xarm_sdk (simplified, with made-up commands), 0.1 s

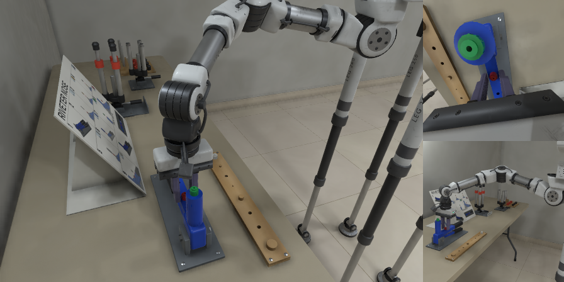R 803 249 852, 0 0 -100, 99 15 0, 25. Base. Camera 856 709 1293, -20 -81 -55, -97 22 2
arm.set_servo_cartesian([802.7, 249.2, 851.9, -180.0, 0.3, 98.9])
arm.set_gripper_position(195)
base.move(0.0, 0.0, 0.0)

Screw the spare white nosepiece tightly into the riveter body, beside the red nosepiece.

arm.set_servo_cartesian([802.7, 249.2, 855.9, -180.0, 0.3, 101.7])
